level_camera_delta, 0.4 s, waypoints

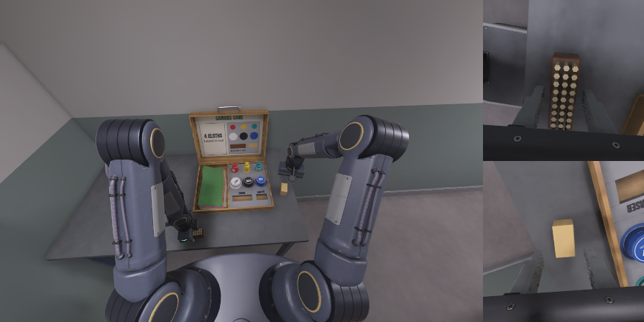R 230 683 460, 0 100 0, -98 0 20, 50. L -220 751 228, -1 100 0, -14 0 99, 46. Base. Head -3 49. Camera 780, 0 75 66, 100 0 0

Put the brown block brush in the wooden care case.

R500500500 L500501500500500500494 B500500500 E501500
